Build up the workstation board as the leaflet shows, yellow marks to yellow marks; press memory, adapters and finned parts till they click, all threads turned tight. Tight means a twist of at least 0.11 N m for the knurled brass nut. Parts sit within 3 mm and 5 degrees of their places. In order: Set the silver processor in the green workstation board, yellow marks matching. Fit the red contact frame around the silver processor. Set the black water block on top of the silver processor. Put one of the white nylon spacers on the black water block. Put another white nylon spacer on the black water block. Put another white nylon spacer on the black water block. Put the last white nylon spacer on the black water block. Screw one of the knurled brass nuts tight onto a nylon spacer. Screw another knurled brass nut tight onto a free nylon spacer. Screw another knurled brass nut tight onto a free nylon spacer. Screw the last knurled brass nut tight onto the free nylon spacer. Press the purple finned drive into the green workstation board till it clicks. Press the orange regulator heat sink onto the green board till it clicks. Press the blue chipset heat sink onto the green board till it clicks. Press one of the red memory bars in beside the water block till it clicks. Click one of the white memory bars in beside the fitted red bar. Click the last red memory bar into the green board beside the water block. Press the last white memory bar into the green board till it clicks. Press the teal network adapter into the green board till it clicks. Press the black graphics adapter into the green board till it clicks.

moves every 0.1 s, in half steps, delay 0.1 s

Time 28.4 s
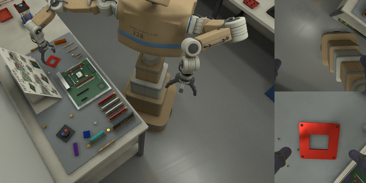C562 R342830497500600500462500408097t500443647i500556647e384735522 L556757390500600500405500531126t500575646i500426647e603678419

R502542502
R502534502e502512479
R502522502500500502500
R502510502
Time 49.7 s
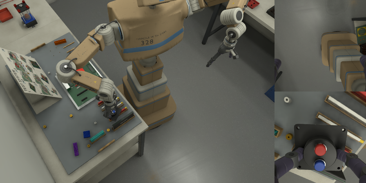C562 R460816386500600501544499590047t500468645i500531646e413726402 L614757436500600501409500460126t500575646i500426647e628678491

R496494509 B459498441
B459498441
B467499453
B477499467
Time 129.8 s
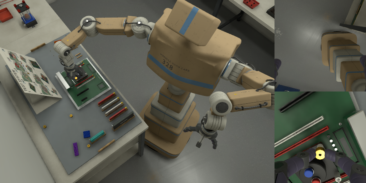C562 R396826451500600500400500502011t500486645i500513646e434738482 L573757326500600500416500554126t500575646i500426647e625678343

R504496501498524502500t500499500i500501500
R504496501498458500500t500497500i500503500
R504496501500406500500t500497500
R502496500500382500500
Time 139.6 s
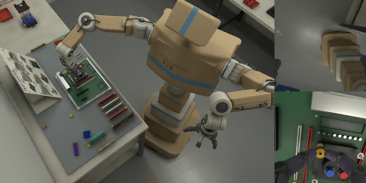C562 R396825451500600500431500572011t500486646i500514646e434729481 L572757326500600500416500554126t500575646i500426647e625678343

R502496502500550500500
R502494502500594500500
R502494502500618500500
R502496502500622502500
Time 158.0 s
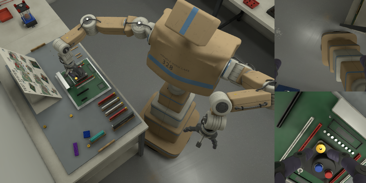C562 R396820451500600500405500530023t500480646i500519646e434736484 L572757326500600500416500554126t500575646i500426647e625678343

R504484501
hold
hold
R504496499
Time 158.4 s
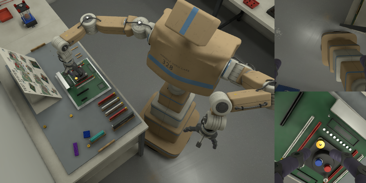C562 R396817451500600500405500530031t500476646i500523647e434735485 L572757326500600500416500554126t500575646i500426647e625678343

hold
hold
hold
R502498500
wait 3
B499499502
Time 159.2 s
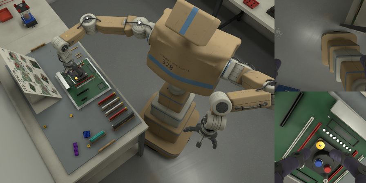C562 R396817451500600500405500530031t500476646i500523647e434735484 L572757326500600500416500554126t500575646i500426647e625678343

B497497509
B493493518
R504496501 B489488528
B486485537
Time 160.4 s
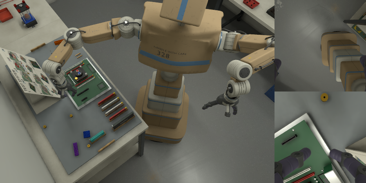C562 R392817411500600500400500490031t500476646i500523647e415735459 L603757365500600500401500516126t500575646i500426647e644678397

B471466583
B472466582
B472466581
B473468577
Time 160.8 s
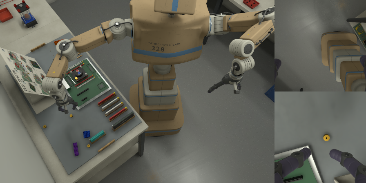C562 R397817387500600500406500467031t500476646i500523647e408735439 L613757393500600500400500492126t500575646i500426647e645678434

B473469575
B476472569
B478474563
B480477555
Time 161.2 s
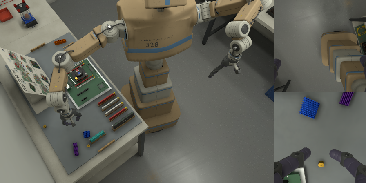C562 R406817368500600500415500448031t500476646i500523647e406735420 L616757419500600500404500471126t500575646i500426647e639678466

B483481546
B487485537
B490489527
B493493518
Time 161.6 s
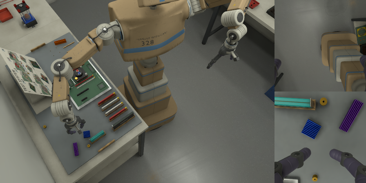C562 R413817357500600500422500437031t500476646i500523647e407735408 L615757434500600500409500459126t500575646i500426647e631678486

B497497508
hold
hold
hold
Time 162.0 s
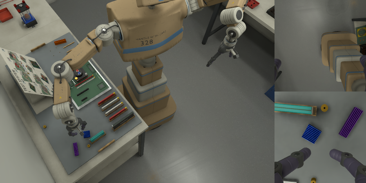C562 R415817355500600500423500436031t500476646i500523647e407735405 L615757437500600500410500457126t500575646i500426647e628678491

hold
R489498506500492500500
R478500510502482502500
R454502515503468506500e498490500
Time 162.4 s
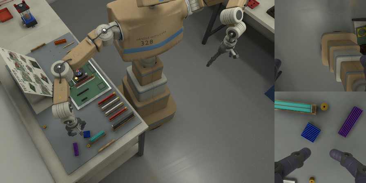C562 R413818356500600500426500433031t500476646i500523647e407735405 L615757437500600500409500457126t500575646i500426647e628678491

R432504519503452507500e494486501
R413506524506438509500e494488509
R400510529506428511500
R398510529502426512500
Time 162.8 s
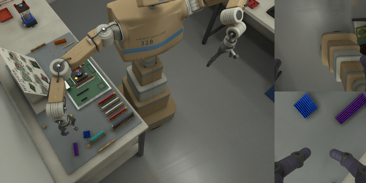C562 R398819359494600503455500411031t500476646i500523647e405733407 L615757437500600500409500457126t500575646i500426647e628678491

R394510530500424512500
R398508529500426512500
R396508530499424514500
R400510529497426515500
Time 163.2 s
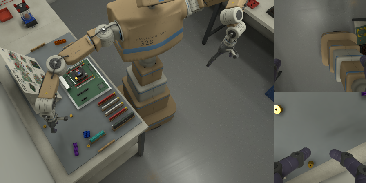C562 R375822365485599499508500400031t500476646i500523647e400733413 L615757437500600500410500457126t500575646i500426647e628678491

R404512528496428513500
R417514526496440509500
R439514520495456507500
R462512513497472505500
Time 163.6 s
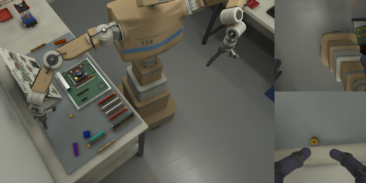C562 R356826370481597488552500414031t500476646i500523647e394733421 L615757437500600500410500457126t500575646i500426647e628679491

R485508507498486502500
R497504505
hold
hold
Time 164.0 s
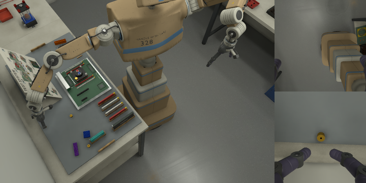C562 R352828371481597486560500420031t500476646i500523647e394734422 L615757437500600500410500457126t500575646i500426647e628679491

hold
R502504502
R502514502
R502528500
R502536502498500500500
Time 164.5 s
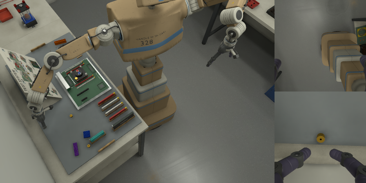C562 R352830371481597486560500420031t500476646i500523647e394735421 L615757437500600500409500457126t500575646i500426647e628679491

R502538502
R503534504
R501522504
R501512504
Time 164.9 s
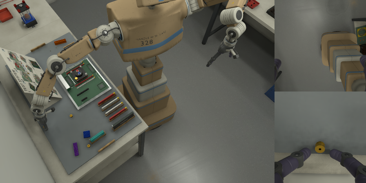C562 R352838371481597485560500420031t500476646i500523647e397739418 L615757437500600500409500457126t500575646i500426647e628679491

R501504504
hold
hold
hold
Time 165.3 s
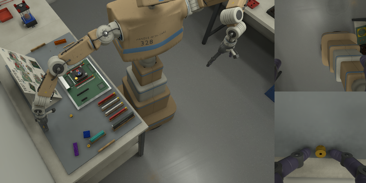C562 R352840371480597485560500420031t500476646i500523647e397740417 L615757437500600500409500457126t500575646i500426647e628679491

Rt500505500i500495500
hold
hold
Rt500506500i500495500
Rt500506500i500495500
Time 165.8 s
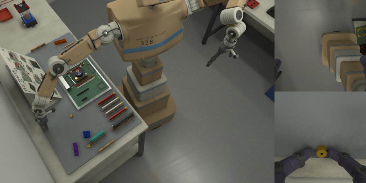C562 R352840371480597485560500420024t500479646i500519647e397740417 L615757437500600500409500457126t500575646i500426647e628679491

Rt500502499i500499499
Rt500508497i500491497
Rt500513495i500485494
Rt500516494i500481492
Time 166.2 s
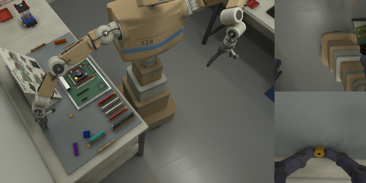C562 R352840371480597485560500420015t500482646i500514645e397740417 L615757437500600500409500457126t500575646i500426647e628679490

Rt500514495
R504492501i500484493
R502484502
R506472499500494500500t500510496i500486495
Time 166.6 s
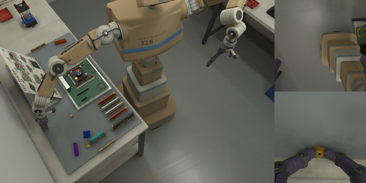C562 R353840371480597485560500420012t500484645i500513645e397740417 L615757437500600500410500457126t500575646i500426647e628679491

R518462497500482500500t500506498i500492497
R537458489500464500500t500505498i500494498
R559464481500444500500t500505499
R578470471500424500500t500506498i500492497
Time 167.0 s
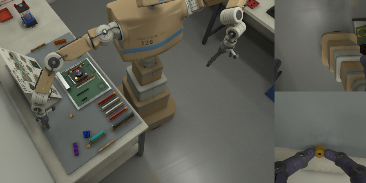C562 R358833368483597482573500432013t500484646i500513646e394735421 L615757437500600500410500457126t500575646i500426647e628679491

R591478465500410500500t500507497i500490496
R595484464500406500500t500509497i500488496
R599486463500402500500t500510496i500486494
R598484469500402498500t500511496i500484494
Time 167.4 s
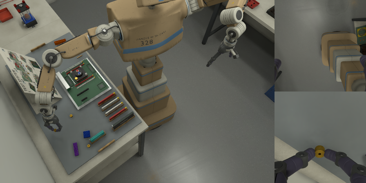C562 R377830360497597476600500490013t500484646i500513646e393733424 L615757437500600500410500457126t500575646i500426647e628679491

R592484481500404498500t500512495i500483492
R590484493500404500500t500511496i500485494
R587484508500402500500t500512495i500483492
R585484517500402500500i500483493
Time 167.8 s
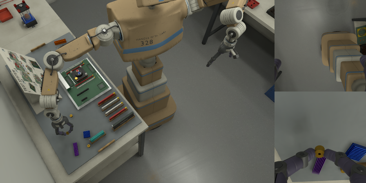C562 R397827356514597480582500557012t500484646i500513645e395733420 L615757437500600500409500457126t500575646i500426647e628679491

R581486521500404500500
R581486521500404500500e522496467
R583484521500404500500
R582484523500404500500t500508497i500489496
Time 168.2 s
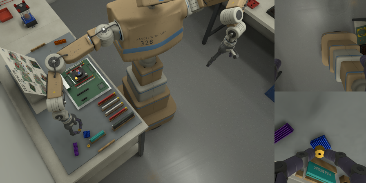C562 R414825360523597494525500597012t500484646i500513645e398733415 L615757437500600500409500457126t500575646i500426647e628678491

R582486527502402500500t500504499i500494498
R582484536500402500500
R580484548500402500500
R577486563500402500500t500505498i500494498
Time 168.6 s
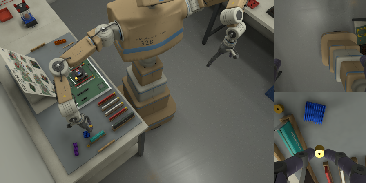C562 R431822366521597510457500590013t500484646i500513646e404732408 L615757437500600500409500457126t500575646i500426647e628678491

R573484574502402500500e524488475
R570484582502402500500t500506497i500493497e525486479
R569486585502404498500i500492496e527480472
R564486584502410498500t500507497i500490496e535474471
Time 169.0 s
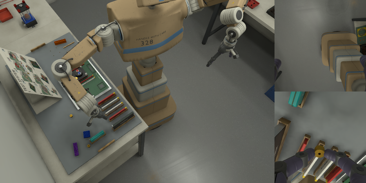C562 R446820382509597522408500540013t500484646i500513646e408730404 L615757437500600500410500457126t500575646i500426647e628678491

R559486576502418500500t500510496i500486494e544476465
R546490561502438500500t500512496i500483493
R532494541502458500500
R519494525502476500500t500510496i500486494
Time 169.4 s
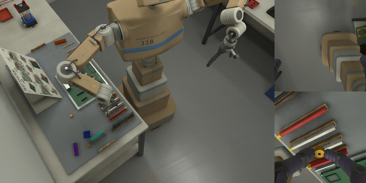C562 R457818396496597524401500487012t500484646i500513645e415726398 L615757437500600500409500457126t500575646i500426647e628678491

Rt500506498i500492497
Rt500505498i500494498
hold
hold
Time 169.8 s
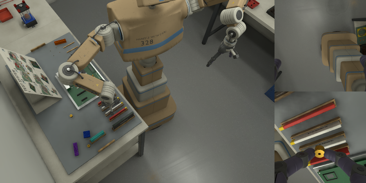C562 R458817397495597524402500480013t500484646i500513646e418726397 L615757437500600500409500457126t500575646i500426647e628678491

hold
hold
hold
R498498502
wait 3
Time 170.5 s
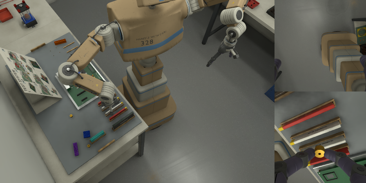C562 R458818397495597524402500480013t500484646i500513646e418726397 L615757437500600500409500457126t500575646i500426647e628678491

B497500495
B488499482
B476499464
R497496507498500498500 B466499448
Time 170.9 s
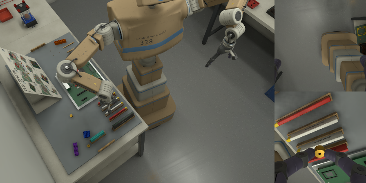C562 R454818401495597525401499484013t500484646i500513646e415726401 L612757436500600501408500461126t500575646i500426647e627678490

B462499441
B462499441
B468499450
B477499464
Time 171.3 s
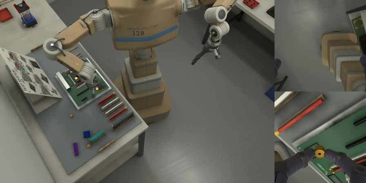C562 R432818429500597524400500501013t500484646i500513646e394726432 L593756437500600500403500476126t500575646i500426647e619678486

B489499482
B492497485
B485493473
B475489456
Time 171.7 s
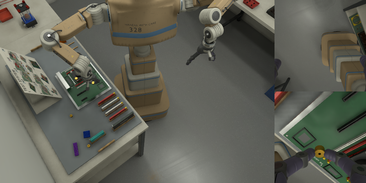C562 R426818438502597524400500507013t500484646i500513646e387726447 L587757435500600501401500483126t500575646i500426647e614678484

B468486445
B464484439
B467486444
B475489457
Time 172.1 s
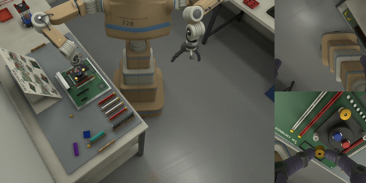C562 R406818466506597523403500523013t500484646i500513646e370726478 L564756438500600500400500499126t500575646i500426647e602678481

B485493474
hold
hold
hold
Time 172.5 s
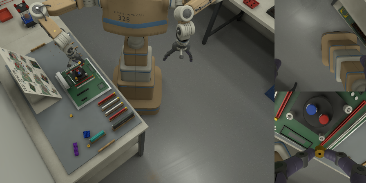C562 R400818477507597523404500529013t500484646i500513646e364726496 L557757438500600500400500505126t500575646i500426647e594679479

hold
hold
hold
hold
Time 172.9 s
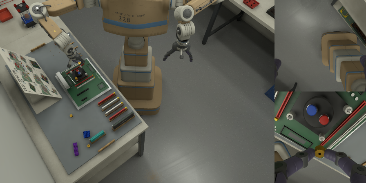C562 R400818477507597523404500529013t500484646i500513646e364726496 L557757438500600500400500505126t500575646i500426647e594678479

hold
R500502502
R499508504
R499514504
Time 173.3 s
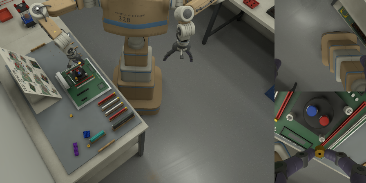C562 R400818477507597523404500529013t500484646i500513646e364726496 L557757438500600500400500505126t500575646i500426647e594678479

R498516502
R500512502
R500508502
hold
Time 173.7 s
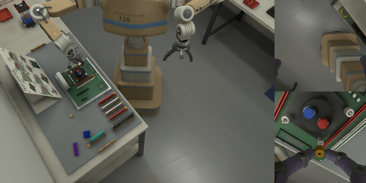C562 R399822477507597523404500529013t500484646i500513646e364728495 L557757438500600500400500505126t500575646i500426647e594678479

hold
hold
R502498502
R500500502500502500500
R500504502
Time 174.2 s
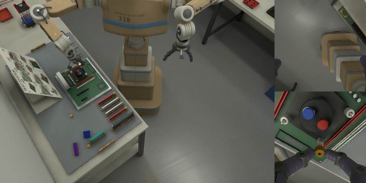C562 R399822477507597523404500529013t500484646i500513646e364728495 L557757438500600500400500505126t500575646i500426647e594678479

R500506502
R501506504
R501506504
R503506504
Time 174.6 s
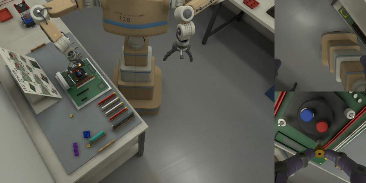C562 R399824477507597523405500530013t500484646i500513646e364729495 L557757438500600500400500505126t500575646i500426647e594678479

R502506502
R502504502
R500506502i500491496
R502496502t500506498i500490496
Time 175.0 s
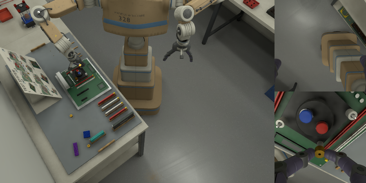C562 R399826477507597523405500530013t500484646i500513646e364730495 L557757438500600500400500505126t500575646i500426647e594678479

R500494502i500489496
Rt500507498
Ri500490496
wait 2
Rt500506498i500492497
Rt500502499i500497499
